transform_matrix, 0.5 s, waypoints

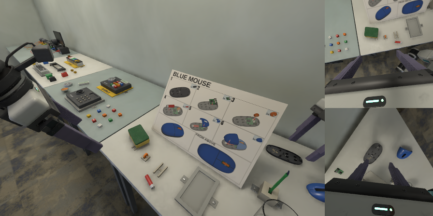R 487 -479 931, 0 20 -98, -100 4 0, 74. L 416 223 1054, 31 -29 -91, -68 -73 0, 128. Base. Camera 158 3 1329, 81 3 -59, 3 -100 0
right matrix: -0.040 -0.999 0.004 0.487 -0.979 0.040 0.201 -0.479 -0.201 0.004 -0.980 0.931; gripper: 0.074
left matrix: 0.663 -0.682 0.310 0.416 -0.618 -0.732 -0.287 0.223 0.422 -0.002 -0.906 1.054; gripper: 0.128
base: 0.000 0.000 0.000

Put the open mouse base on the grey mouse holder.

right matrix: -0.487 -0.853 0.187 0.516 -0.795 0.522 0.308 -0.483 -0.360 0.001 -0.933 0.885
left matrix: 0.663 -0.682 0.310 0.416 -0.618 -0.732 -0.286 0.223 0.422 -0.002 -0.907 1.054
